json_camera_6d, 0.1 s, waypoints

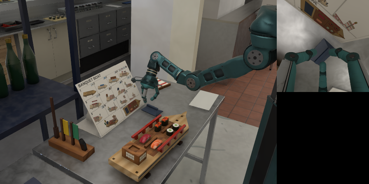R 53 36 1515, -8 82 57, 46 -48 75, 35, tips 0 -26 153, 22 13 153, -22 13 152. Base. Camera 831, 2 -89 -46
{"arm": {"position": [0.053, 0.036, 1.515], "rotation": [-0.885, -0.325, 0.332, 0.457, -0.480, 0.749], "gripper": 0.035, "thumb": [0.000, -0.026, 0.153], "index": [0.022, 0.013, 0.153], "middle": [-0.022, 0.013, 0.152]}, "base": [0.000, 0.000, 0.000]}

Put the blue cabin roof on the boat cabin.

{"arm": {"position": [0.078, 0.033, 1.524], "rotation": [-0.784, -0.321, 0.531, 0.620, -0.367, 0.693], "gripper": 0.036, "thumb": [0.000, -0.026, 0.153], "index": [0.022, 0.014, 0.153], "middle": [-0.023, 0.013, 0.152]}, "base": [0.000, 0.000, 0.001]}
